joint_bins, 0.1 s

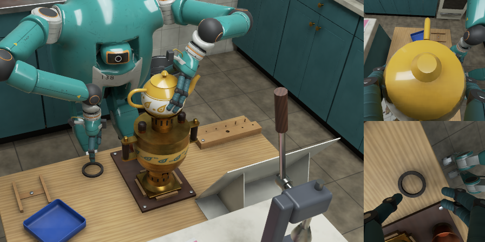R joints 102 64 -106 131 74 -61 -63, 344 -170 70, 0 0 -100, -90 43 0, 71, tips 0 -50 145, 12 38 141, -12 37 138. L joints 108 52 -60 85 -64 75 -122, 532 -4 382, 0 -59 -81, -100 1 -1, 121, tips 0 71 145, 12 -67 148, -12 -68 147. Torso joints 439. Base. Camera 1564 -532 1163, -69 40 -60, 45 89 7

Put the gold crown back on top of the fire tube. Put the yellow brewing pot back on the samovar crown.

127 127 128 128 127 128 129 109 128 130 125 128 126 128 128 126 128 128 128 128 128 128 128 128 215 128 128 128 128 128 128 128 128 128 128 128 128 128
